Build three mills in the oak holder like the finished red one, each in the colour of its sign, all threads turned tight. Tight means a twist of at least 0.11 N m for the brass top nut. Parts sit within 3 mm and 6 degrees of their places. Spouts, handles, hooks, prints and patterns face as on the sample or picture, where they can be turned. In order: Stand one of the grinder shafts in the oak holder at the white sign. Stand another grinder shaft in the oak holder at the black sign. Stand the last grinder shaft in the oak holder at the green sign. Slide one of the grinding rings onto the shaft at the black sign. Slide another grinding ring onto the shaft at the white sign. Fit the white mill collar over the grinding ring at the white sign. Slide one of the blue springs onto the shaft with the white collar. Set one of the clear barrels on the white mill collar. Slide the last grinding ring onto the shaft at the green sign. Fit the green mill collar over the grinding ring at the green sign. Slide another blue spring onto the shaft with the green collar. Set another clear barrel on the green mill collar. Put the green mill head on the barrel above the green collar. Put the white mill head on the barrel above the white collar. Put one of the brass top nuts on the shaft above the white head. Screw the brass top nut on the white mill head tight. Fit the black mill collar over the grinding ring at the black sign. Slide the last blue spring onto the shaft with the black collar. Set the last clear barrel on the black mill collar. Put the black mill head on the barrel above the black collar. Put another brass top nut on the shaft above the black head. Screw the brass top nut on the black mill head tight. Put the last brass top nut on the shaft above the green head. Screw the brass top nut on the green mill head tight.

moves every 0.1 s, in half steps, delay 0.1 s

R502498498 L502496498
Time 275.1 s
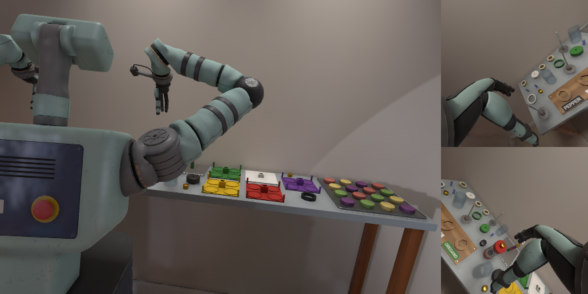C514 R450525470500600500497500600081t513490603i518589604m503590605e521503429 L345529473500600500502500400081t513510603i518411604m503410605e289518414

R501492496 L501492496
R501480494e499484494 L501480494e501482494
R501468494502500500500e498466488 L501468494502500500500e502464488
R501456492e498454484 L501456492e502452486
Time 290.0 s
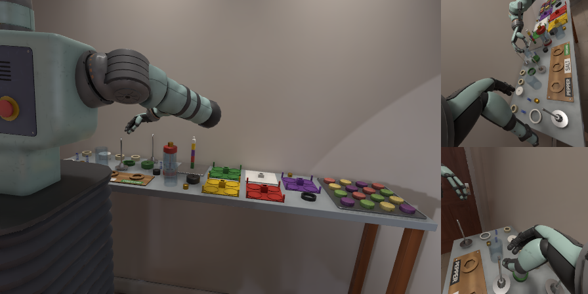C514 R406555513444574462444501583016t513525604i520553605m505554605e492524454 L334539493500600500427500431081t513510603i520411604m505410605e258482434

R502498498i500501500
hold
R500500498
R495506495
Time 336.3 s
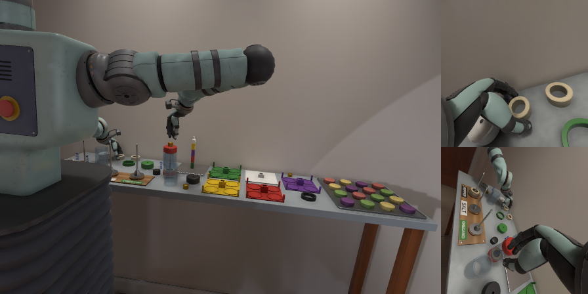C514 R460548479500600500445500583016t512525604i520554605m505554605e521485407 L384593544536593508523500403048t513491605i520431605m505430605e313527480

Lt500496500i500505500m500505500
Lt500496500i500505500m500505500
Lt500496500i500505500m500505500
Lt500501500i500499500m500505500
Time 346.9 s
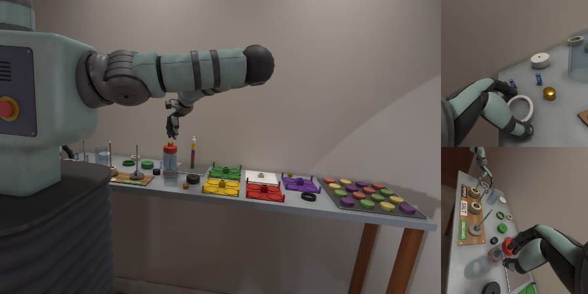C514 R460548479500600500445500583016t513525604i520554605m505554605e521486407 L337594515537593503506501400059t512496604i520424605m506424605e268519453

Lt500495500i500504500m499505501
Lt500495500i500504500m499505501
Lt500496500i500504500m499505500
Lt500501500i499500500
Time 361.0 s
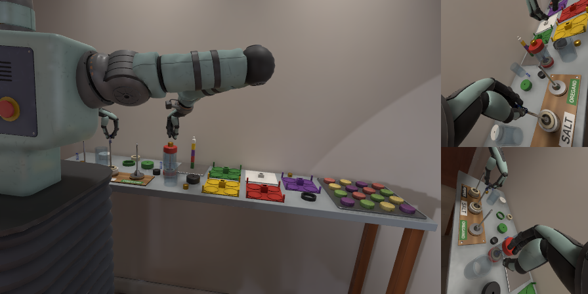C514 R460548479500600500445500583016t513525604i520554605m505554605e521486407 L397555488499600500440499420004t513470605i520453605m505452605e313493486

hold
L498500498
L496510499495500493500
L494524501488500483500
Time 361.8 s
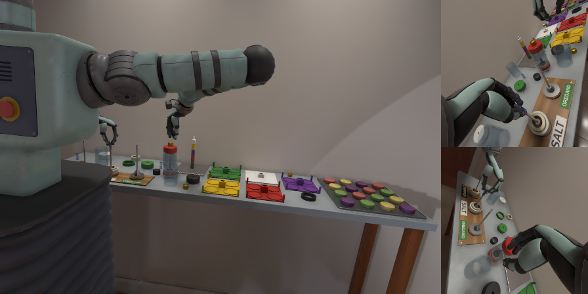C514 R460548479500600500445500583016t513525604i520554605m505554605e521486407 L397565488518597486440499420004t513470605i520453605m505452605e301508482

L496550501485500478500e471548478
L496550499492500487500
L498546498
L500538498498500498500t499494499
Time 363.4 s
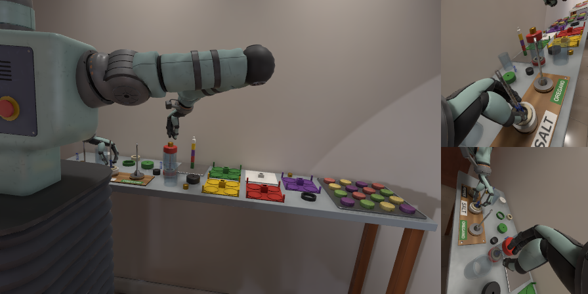C514 R460548479500600500445500583016t512525604i520554605m505554605e521486407 L397582488531592476441500420021t513478605i520444605m505444605e297521477

hold
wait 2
L498486498t500505500i500495500m500496500
L496474501502500500500t500510500i500490500m500490500
L491468507505500505500t500515500i500485500m500485500
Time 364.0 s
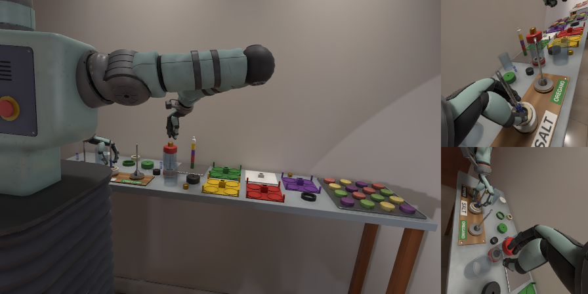C514 R460548479500600500445500583016t513525604i520554605m505554605e521486407 L397581488532592476441500420024t513479605i520442605m505442605e297520477

L483466520507500509500t500518500i500483500m500483500
L469466538510500515500
L455470554515500520500
L448474565517500522500
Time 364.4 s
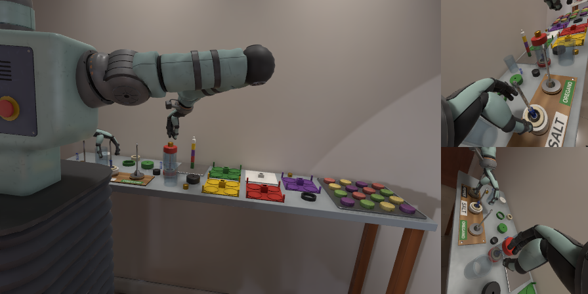C514 R460548479500600500445500583016t513525604i520554605m505554605e521486407 L393574493525595481441500420060t513497605i520424606m505424605e296512479

L444480568517500524500e495446505
L448484565515500522500
L453486559515500520500
L464488545512500517500
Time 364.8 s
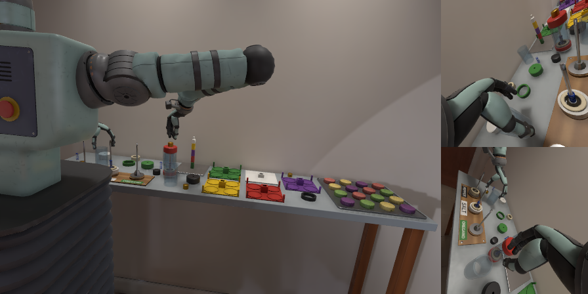C514 R460548479500600500445500583016t513525604i520554605m505554605e521486407 L381570508509599493440500420065t513500605i520422605m505422605e294501480

L475494527508500511500
L486496514
L494496503502500502500
hold
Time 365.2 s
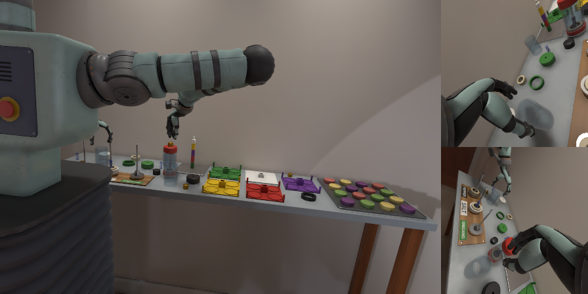C514 R460548479500600500445500583016t513525604i520554605m505554605e521486407 L375569516500600499440499420065t513500605i520422605m505422605e294498479

hold
hold
hold
L499514496
L499532496
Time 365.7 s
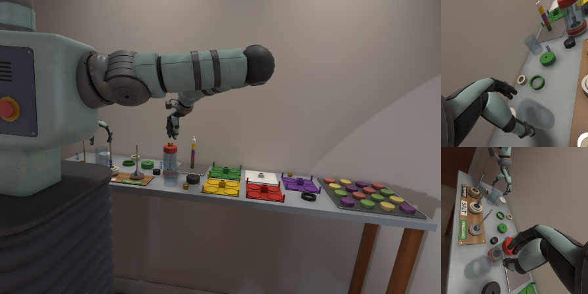C514 R460548479500600500445500583016t513525604i520554605m505554605e521486407 L375569516500600500440500420065t513500605i520422605m505422605e294498479

L500538498
L500536498
L499520496
hold
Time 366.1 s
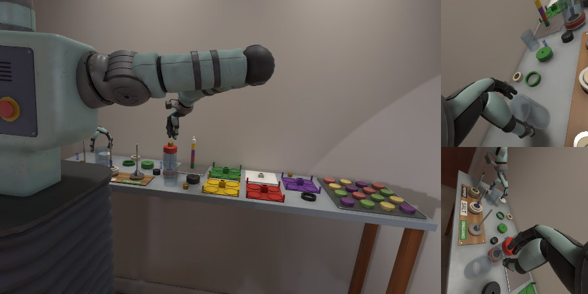C514 R460548479500600500445500583016t512525604i520554605m505554605e521486407 L375578516500600499440499420065t513500605i520422605m505422605e295505480

hold
Lt500499500i500502500m500503500
Lt500497500i500505500m500505500
hold
Lt500497500i500505500m500505500
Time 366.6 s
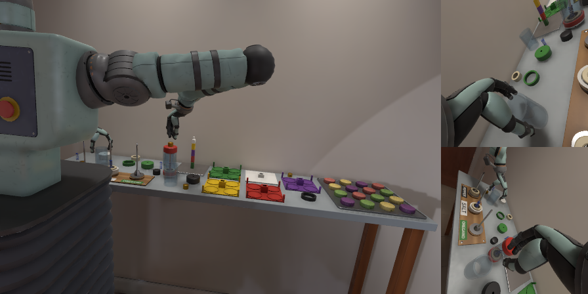C514 R460548479500600500445500583016t513525604i520554605m505554605e521486407 L375578516500600500440500420061t513499605i520425605m505425605e295505480

Lt500497500i500505500m500505500
Lt499497500i500505500m500505500
Lt499497500i500505500m500505500
Lt500497500i500505500m500505500
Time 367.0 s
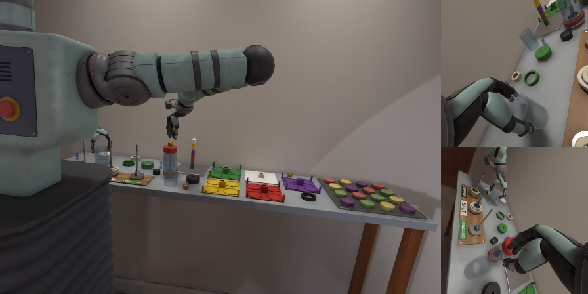C514 R460548479500600500445500583016t513525604i520554605m505554605e521486407 L375578516500600500440500420053t513496605i520430605m505430605e295505480

Lt500497500i500505500m500505500
Lt500502500i500505500m501500500
Lt500497500i499501500m500501500
Lt500492500i499502500m500503499
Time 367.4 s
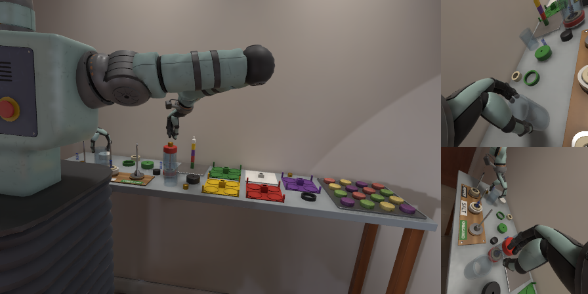C514 R460548479500600500445500583016t513525604i520554605m505554605e521486407 L375578516500600500440500420050t512496605i520435606m505433606e295505480

Lt501490500m500504499
Li500503500m500504499
Li500504499m500505499
hold
hold
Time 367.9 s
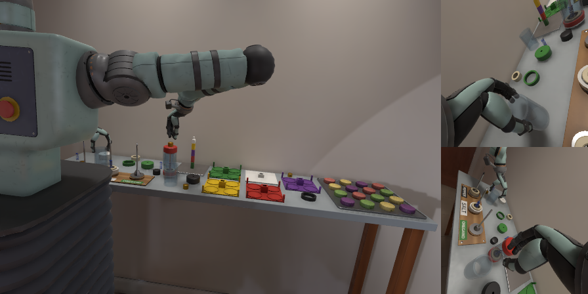C514 R460548479500600500445500583016t513525604i520554605m505554605e521486407 L375578516500600500440500420047t513494605i520434605m505434605e295505480

L498484498t500491500m500504499
L500466498
L503442496
L507422489e498444500
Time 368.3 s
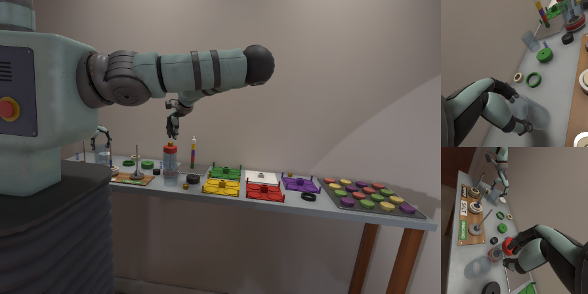C514 R460548479500600500445500583016t512525604i520554605m505554605e521486407 L376573516500600500440500420047t513494605i520434605m505434605e294502480

L513406478e502432500
L522400467
L531404458
L538412449
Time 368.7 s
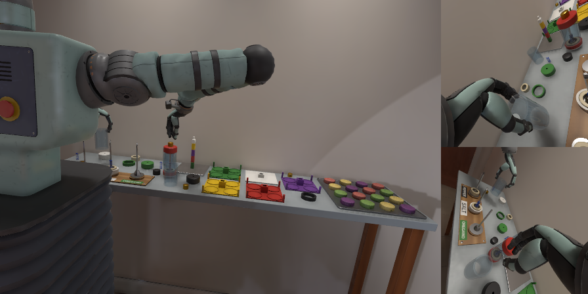C514 R460548479500600500445500583016t513525604i520554605m505554605e521486407 L379553510500600500441500420047t513494605i520434605m505434605e294489479

L545420440
L550430435
L553448430
L552468433
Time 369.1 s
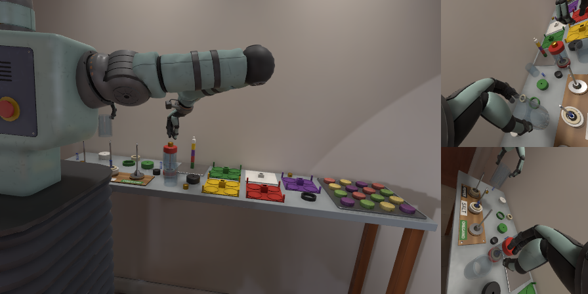C514 R460548479500600500445500583016t513525604i520554605m505554605e521486407 L390538497500600500441500420047t513494605i520434605m505434605e301477480

L536492451
L518510471
L506510487500500498500
Lt499492499
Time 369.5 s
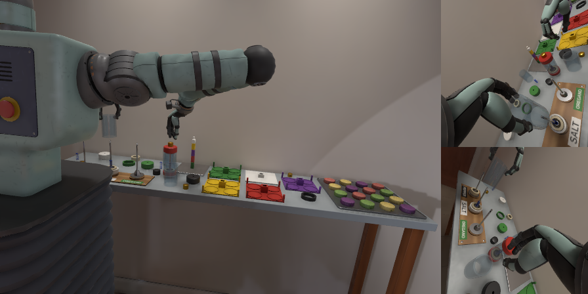C514 R461548479499600500445500583016t513525604i520554605m505554605e521486407 L397537488500600500441500420047t513494605i520434605m505434605e311473482

L496498499
hold
L498500498
L500516498
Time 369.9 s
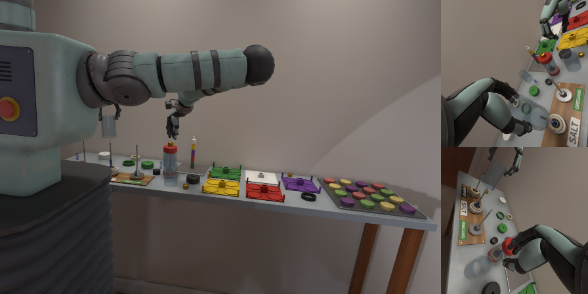C514 R460548479500600500445500583016t513525604i520554605m505554605e521486407 L397537488500600500441500420047t512494604i520434605m505434605e311474483

L502536500502500502500
L500560500
L498578498
L498588498
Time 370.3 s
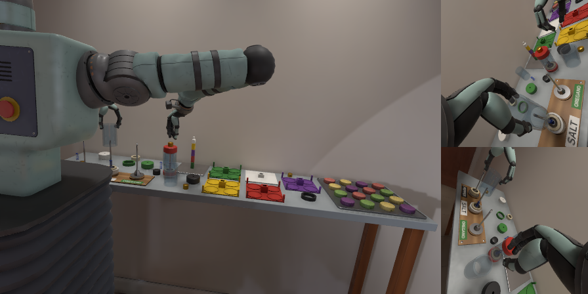C514 R460548479499600500445500583016t513525604i520554605m505554605e521486407 L398548489499600501441500420047t512494604i520434605m505434605e314480485

L498588498
L497572496e509556505
L497552496
L498532498
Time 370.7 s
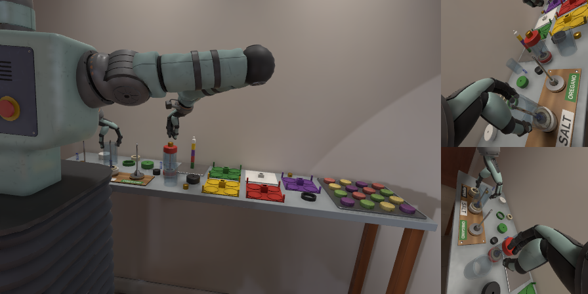C514 R460548479500600500445500583016t513525604i520554605m505554605e521486407 L398566489499600501441500420047t512494604i520434605m505434605e316494487

L497522496t501494500i500503500m500503499
L498510498t500498500i500501500m500501500
Lt500501500i500499500m500499500
Lt500501500i500498500
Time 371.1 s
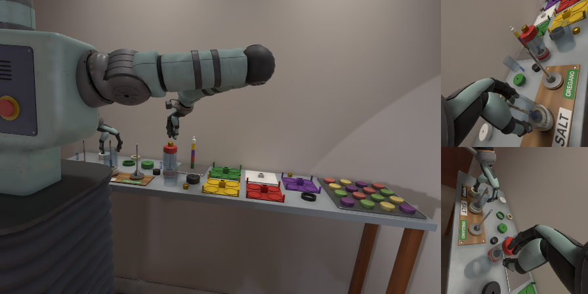C514 R460548479500600500445500583016t512525604i520554605m505554605e521485407 L398570488499600501441500420049t512495604i520434605m505433605e316499487

Lt500502500i500498500m500498500
Lt500502500i500497500m500497500
Lt500505500i500493500m500492500
Lt500506500i500490500m500490500
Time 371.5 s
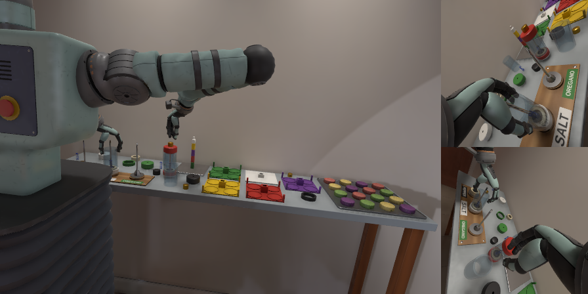C514 R460548479499600500445500583016t513525604i520554605m505554605e521486407 L398570489499600501441500420053t512497604i520432605m505431605e316499487

Lt501503500
Lt501500500
hold
hold
L498482498
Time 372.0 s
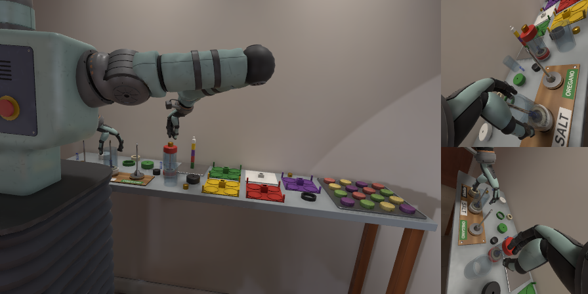C514 R460548479500600500445500583016t512525604i520554605m505554605e521485407 L398570489499600501441500420065t513500604i520422605m505422605e316499487

L496468501500498500500
L491464507500490498500
L484464516501482494500t500495500i500504500m500503500
L482468531501472492500t500496500i499502500m500501500
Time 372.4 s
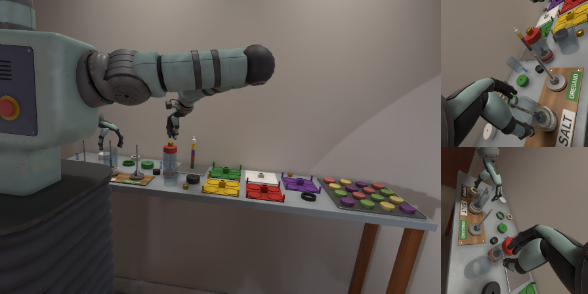C514 R460548479499600500445500583016t513525604i520554605m505554605e521485407 L397565490500600501443501418065t513500604i520422605m505422605e315495487

L484474546501466490500t500492501i499504501m500503500
L489484556500464488500t500497500i500502500m500503500
L494496559500464488500t500495500i500503500m500502500e504502501
L500504559501464490500t500501500i500500499m500502500
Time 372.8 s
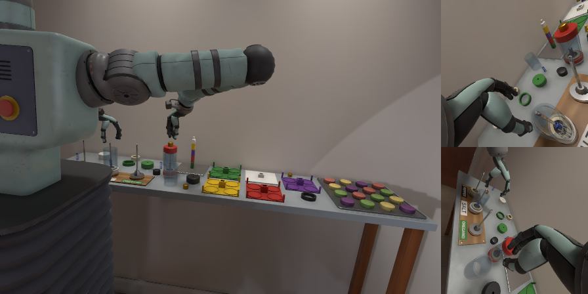C514 R460548479500600500445500583016t513525604i520554605m505554605e521486407 L394560499507600502465504407056t513494605i520426606m505425605e312494486

L504508558503464490500i500500499
L505512556503464490500i500499500
L505518554502464488500
L507520554502464488500i500500501
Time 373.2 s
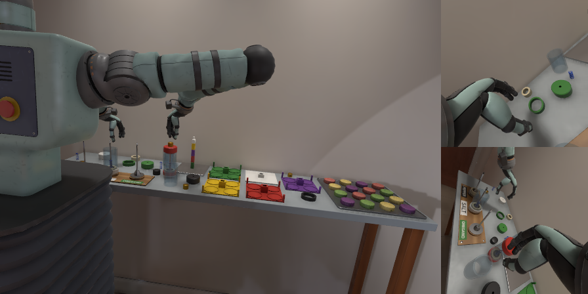C514 R460548479500600500445500583016t512525604i520554605m505554605e521486407 L395563513514599505492506401055t513494605i520427605m505426605e316497487

L507522554502464488500
L509526551503464490500
L510526549503464490500
L510528547502464488500
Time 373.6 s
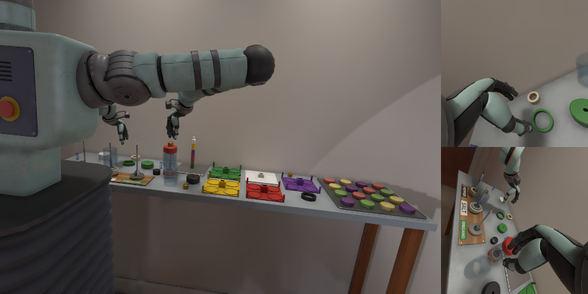C514 R460548479500600500445500583016t513525604i520554605m505554605e521486407 L398568525521597511520506402055t513495605i520427606m505426605e323503488

L510530547502464488500e548530498
L510534545503464490500
L512536543503464490500
L511538539502466488500
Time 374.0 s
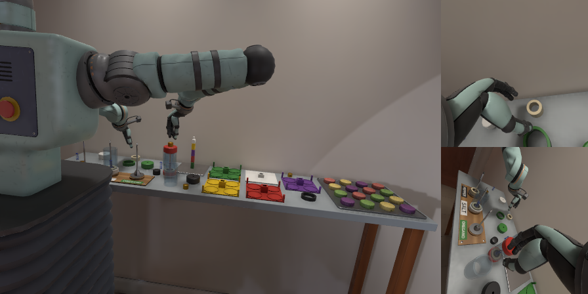C514 R460548479500600500445500583016t513525604i520554605m505554605e521486407 L400575536525595518546504412055t513495605i520427606m505426605e333510487

L508538533501468490500
L507532519501474492500
L503524508501482494500
L498510502
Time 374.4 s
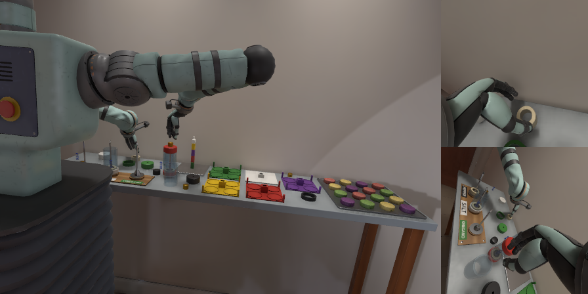C514 R460548479500600500445500583016t513525604i520554605m505554605e521486407 L403584544527593524566500425055t513495605i520427606m505426605e344518484

hold
L498498498502500500500
hold
hold
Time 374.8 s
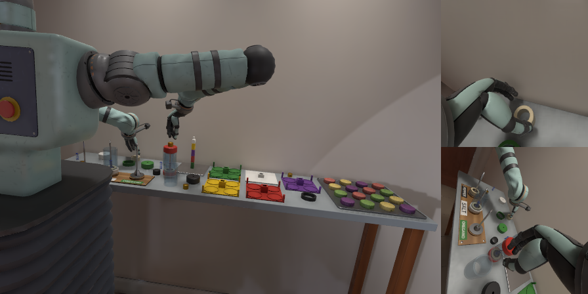C514 R460548479500600500445500583016t513525604i520554605m505554605e521486407 L403585545527593526569500428055t513495605i520427606m505426605e345520483

L499512494
L499526494
L497532494
L496528497
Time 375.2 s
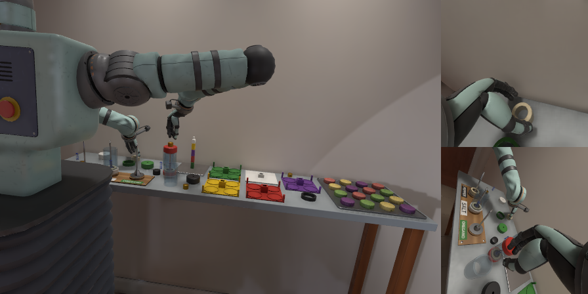C514 R460548479500600500445500583016t513525604i520554605m505554605e521486407 L403589544527593526569500428055t513495605i520427606m505426605e346522482

L497516496
hold
hold
L498496498t500498500i500501500m500503500
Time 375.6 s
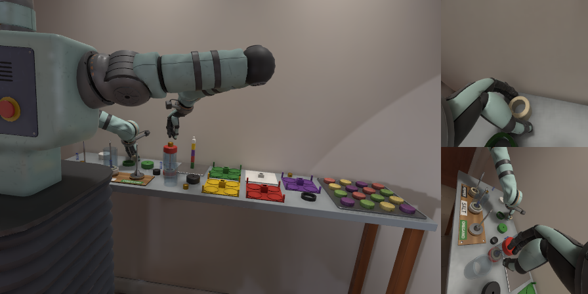C514 R460548479500600500445500583016t513525604i520554605m505554605e521486407 L403593544527593526569500428055t513495605i520427606m505426605e348524481

Lt500496500i500504500m500505500
Lm500505500
Lt500496500m500505500
Lt500496500i500504500m500505500
Lt500496500i500504500m500505500
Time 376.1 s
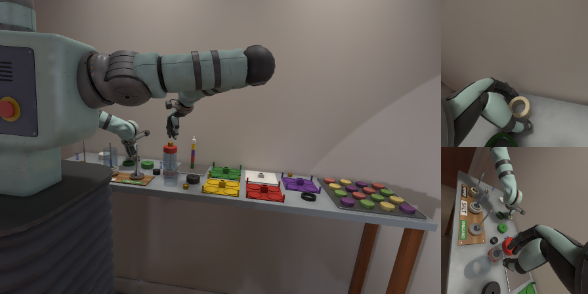C514 R460548479500600500445500583016t513525604i520554605m505554605e521486407 L403593544527593526569500428047t513491605i520430606m505432605e348524481

Lt500496500i500504500m500505500
Lt500496500i500505500m500505500
Lt500501500i500505500m501500500
Li500506500m500499500
Lt500498500i500501500m500502500
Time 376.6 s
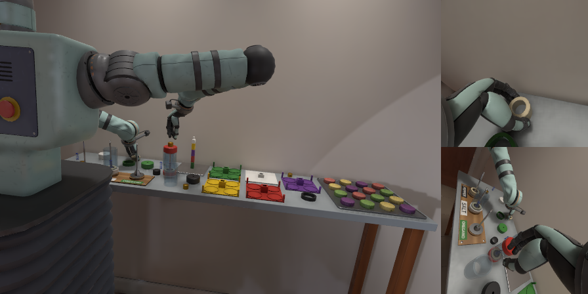C514 R460548479500600500445500583016t513525604i520554605m505554605e521486407 L403593544527593526569500428039t513488605i520436606m505436606e348524481

Lt500492499i500502499m500504499
Li500501499
Lt500494499
Li500502500
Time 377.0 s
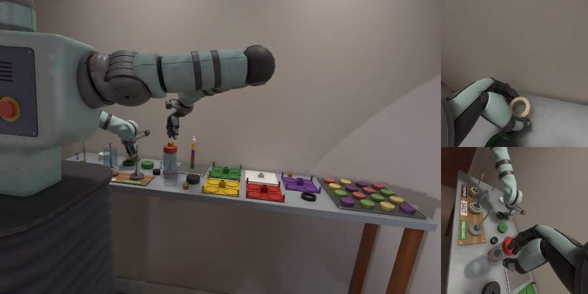C514 R460548479500600500445500583016t513525604i520554605m505554605e521486407 L403593544527593526569500428038t513488604i520437605m506437605e348524481

Li500503500
hold
L498494498t501494500
L498484498m500504499
L499470496500502500500e493480507
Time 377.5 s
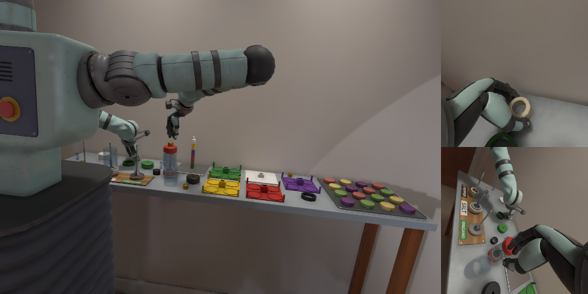C514 R460548479499600500445500583016t513525604i520554605m505554605e521486407 L403592544527593526569500428038t513488605i520437606m506437605e347524481

L502452486500510500500e476466515
L506438471500520500500t500493499e460460521
L512432452500528500500i499503499e454458520
L518428437500532500500t500492499i499504499e456456516
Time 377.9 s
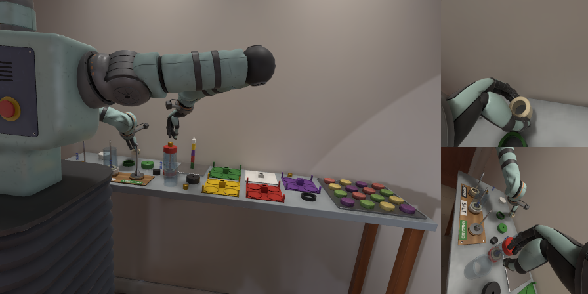C514 R460549479499600500445500583016t513525604i520554605m505554605e521486407 L405580538530593522559501419038t513488605i520437605m506437605e339515486

L523430428500532500500e467456512
L526436424498532500500
L528440420498534500500
L528442418498534498500
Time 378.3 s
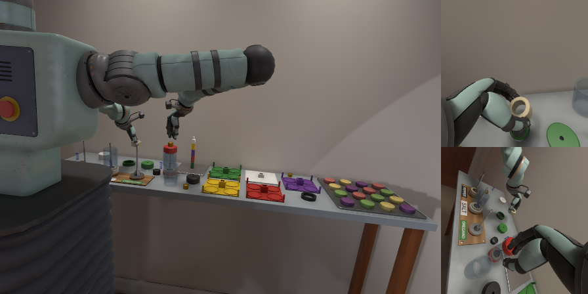C514 R460548479499600500445500583016t513525604i520554605m505554605e521486407 L410568524534593516540501408038t513488605i520437605m506437605e334508487

L526446418498534498500
L527450416500534500500
L529452413500534500500
L529456412498532500500e512470500
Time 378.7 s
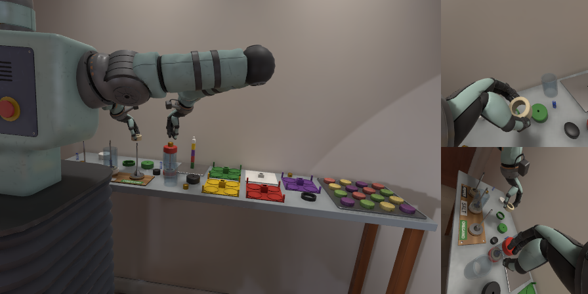C514 R460548479499600500445500583016t513525604i520554605m505554605e521486407 L417557506537593507516501401038t513488605i520437605m506437605e331502488

L529464413498530500500e518474500
L528476422500530500500e520486499
L518494441500524500500
L509506464498514500500
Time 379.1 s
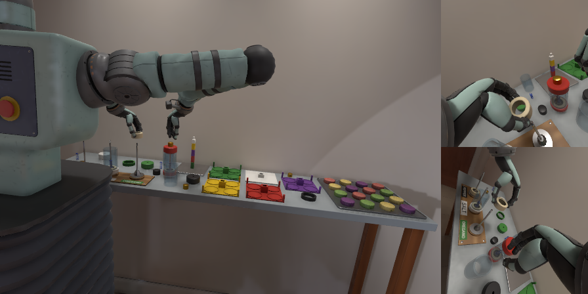C514 R460549479499600500445500583016t513525604i520554605m505554605e521486407 L423551489537593498493501400038t513488605i520437605m506437605e335497488

L504504483
L499500494500502498500
hold
hold
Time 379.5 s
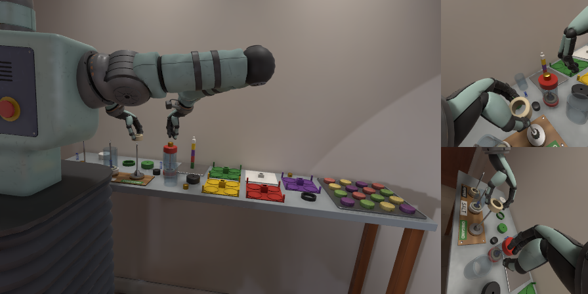C514 R460548479500600500445500583016t513525604i520554605m505554605e521486407 L424553485538593496489500401038t513488605i520437605m506437605e336498488

L498512498499500504500
L500530498497500506500
L500548498
L497564496500500502500
